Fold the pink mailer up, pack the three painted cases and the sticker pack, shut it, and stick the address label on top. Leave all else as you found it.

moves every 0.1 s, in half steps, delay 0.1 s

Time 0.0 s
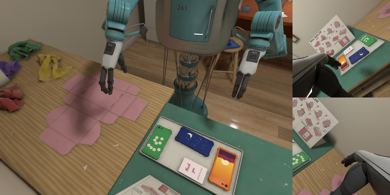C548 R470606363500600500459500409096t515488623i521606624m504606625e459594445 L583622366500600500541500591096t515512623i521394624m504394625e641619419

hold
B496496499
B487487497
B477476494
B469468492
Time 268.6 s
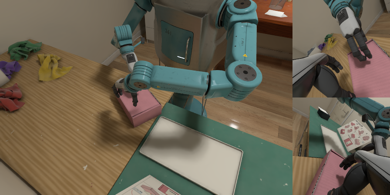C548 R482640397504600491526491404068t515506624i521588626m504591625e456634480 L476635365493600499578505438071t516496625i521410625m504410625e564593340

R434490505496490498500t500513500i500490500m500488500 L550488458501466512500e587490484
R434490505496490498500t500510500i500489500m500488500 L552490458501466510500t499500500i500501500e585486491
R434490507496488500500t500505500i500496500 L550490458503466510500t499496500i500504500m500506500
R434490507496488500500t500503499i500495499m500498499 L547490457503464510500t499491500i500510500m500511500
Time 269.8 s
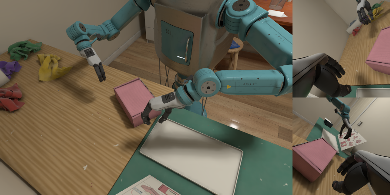C548 R440633401510598484549481415025t515528623i521566625m504569625e442621488 L503631334473595488595529512031t515477624i521432625m504431625e611589341

R450492504498492498500 L538498447501464510500t500494500i500503500m500501500
R476496501 L538498445499464510500t501490498i500505499m500501499
R496500500 L538498447499464510500t499500500i500499500m500499500
R502502500500500502500 L538498447501464510500t500503501
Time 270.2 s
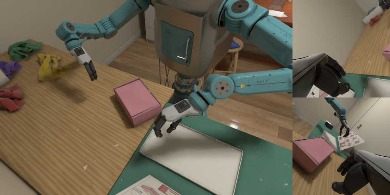C548 R431632401512598483553479418029t515525624i521569625m504569626e440617486 L511630322469593481586536536018t516469623i521437624m504434625e619587344

R500502500 L538498447501464512500
L538496447501464512500
L530498458501474508500
L514500480498488504500
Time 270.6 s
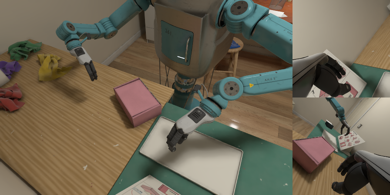C548 R431632401511598483553479418030t515525624i521569625m504569626e440617486 L519629310468591474571542557026t515474625i521433625m504433625e624586347

R500500500 L502500496498496500500
hold
hold
hold
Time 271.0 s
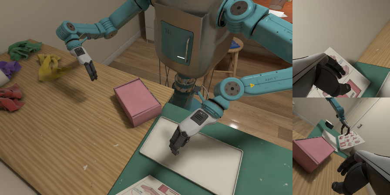C548 R431632401511598483553479418030t515525624i521569625m504569626e440617486 L520629309468591472569542559026t515474625i521433625m504433625e624586347

B499503504
B496511514
B491522529
B486533544
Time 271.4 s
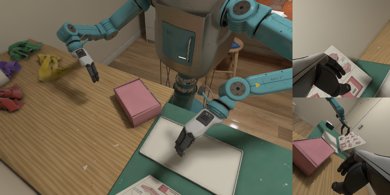C548 R436632396512598483555479419030t515525624i521569625m504569626e441617483 L527629307469591471567542561026t515474625i521433625m504433625e628586347

B482542556
B480548564
B478551568
B477551569
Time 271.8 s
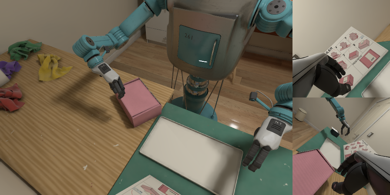C548 R470632368515598485569479431030t515525624i521569625m504569626e458617456 L576629296475591466555542572026t515474625i521433625m504433625e665586353

B478549566
B481544560
B484537550
B488528538
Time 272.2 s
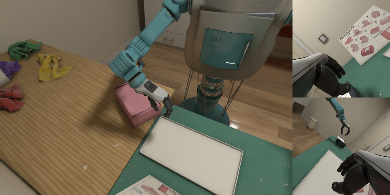C548 R514632344517598489581480445030t515525624i521569625m504570626e485617428 L631629294481591462540543581026t515474625i521433625m504433625e708586369

B493517523
B498506509
hold
hold
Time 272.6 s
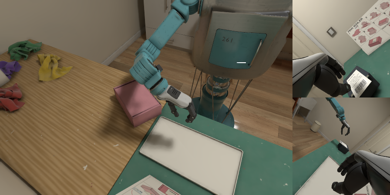C548 R527632339518598490584480450030t515525624i521569625m504570626e497617418 L648629296484590461535543583026t515474625i521433625m504433625e724586377

hold
hold
hold
hold
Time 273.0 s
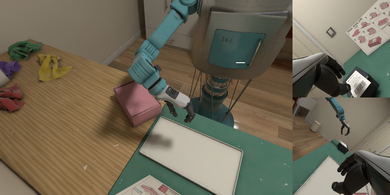C548 R526632339518598489584479450030t515525624i521569625m504570626e496617419 L647629296484591461535542583026t515474625i521433625m504433625e723586377

hold
L501518506485500506500
L499536512471498511500
L498544516465500514500
L496542517466502516500
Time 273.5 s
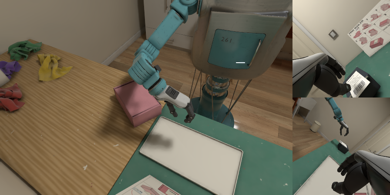C548 R526632339518598490584479450030t515525624i521569625m504570626e496617418 L647633297481585451533552579026t515474625i521433625m504433625e724587378

L496544517466502516500
L496544517463500514500
L494542515463500514500
L495542511464500516500
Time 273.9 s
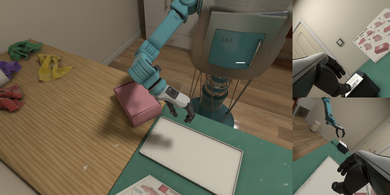C548 R527632339518598490584479450030t515525624i521569625m504570626e496617418 L646641300472567432526574562026t515474625i521433625m504433625e723595380

L496540498465500514500
L492534485469500511500t500497499i500502500m500502500
L491522473481500508500t500495499i500501500m500501500
L492510469t500491498i500503499m500502499
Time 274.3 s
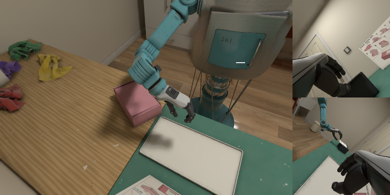C548 R527632339518598490584479450030t515525624i521569625m504570626e496617418 L645649299466545418517589542026t515474625i521433625m504433625e717610380

L494502466t499500500i500499500m499500500
L495502470t500498500i500502500m500501500
L498502482t500496499i500504500m500502500
L499500494t501492498i500506499m500503499
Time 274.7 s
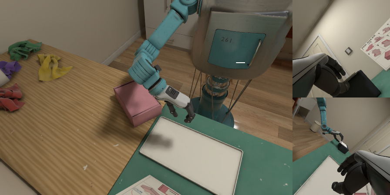C548 R527632339518598490584479450030t515525624i521569625m504570626e496617418 L643650292465542416516591539020t515469624i521435625m504434625e713614377

Lt500502500i500499500m500499500
Lt500503502i500500501m500501501
Lt499502502i500502501m500503501
hold
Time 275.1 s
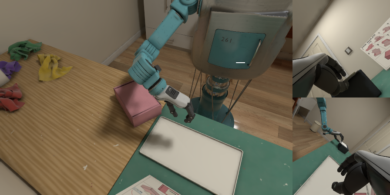C548 R526632339518598490584479450030t515525624i521569625m504570626e496617418 L643650292465542416516591539016t515467623i521437625m504435625e713614377

Lt500495500i500505500m500505500
Lt500495500i500505500m500505500
Lt500495500i500505500m500505500
Lt500495500i500506500m500505500
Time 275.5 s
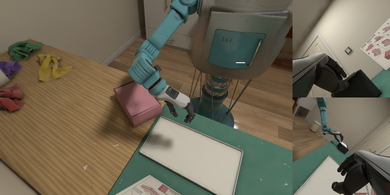C548 R526632339518598490584479450030t515525624i521569625m504570626e496617418 L643650292465542416516591539007t515464625i521442626m504441626e713614377

Lt500495500i500506500m500505500
Lt500495500i500503500m500505500
Lt500496498i500504498m500501499
Lt501492497i499506497m500501498
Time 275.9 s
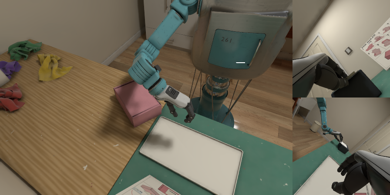C548 R527632339518598490584479450030t515525624i521569625m504570626e496617418 L643650292465542416516591539000t515461625i521447627m504446626e713614377

Lt501488495i499507497m500502498
Li500505497
Li500505497
Li500505497
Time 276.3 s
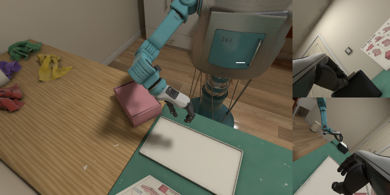C548 R526632339518598490584479450030t515525624i521569625m504570626e496617418 L643650292465542416516591539000t515461625i521449626m504447624e713614377

L500502502
L504496516e510486501
L506486532
L509466543
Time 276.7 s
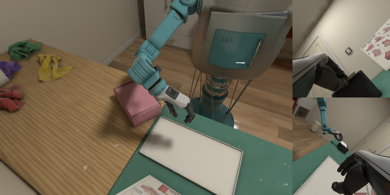C548 R526632339518598490584479450030t515525624i521569625m504570626e496617418 L644649294465542416516591539000t515460624i521450626m504447625e714613377

L507448545
L503438544
L493440543500502500500i500503498m500503498
L458456543498504500500
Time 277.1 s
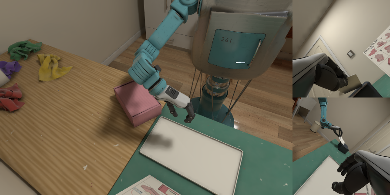C548 R527632339518598490584479450030t515525624i521569625m504570626e496617418 L645639303465543416516590539000t515460624i521451625m504446625e720605380

L426476540496506500500
L408486538496506502500
L406486539498506502500e460552480
L406486541498506500500
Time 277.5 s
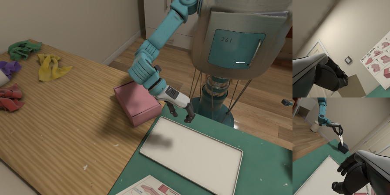C548 R526632339518598490584479450030t515525624i521569625m504570626e496617418 L629633312462541417517591537000t515460624i521451625m504447624e718608380

L406486541496506500500
L406486541496506502500
L408486540498506502500e436554485
L408486540498506502500e430550484
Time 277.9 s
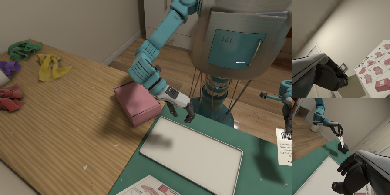C548 R527632339518598490584479450030t515525624i521569625m504570626e496617418 L609630321458539418517592535000t515460624i521451625m504447624e707621376

L408486540496506500500e424550488
L408486540498506500500e421548493
L408486540498506502500e417542493
L406486541498506502500t503490497e413536496
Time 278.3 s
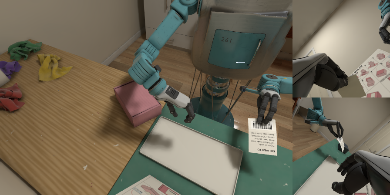C548 R527632339518598490584479450030t515525624i521569625m504570626e496617418 L589627330455537419518593532000t515460624i521451625m504447624e691632374

L406486541498506500500e411530500
L408484540496506500500e410524504
L414486538496506502500e416520505
L446492524e448510504
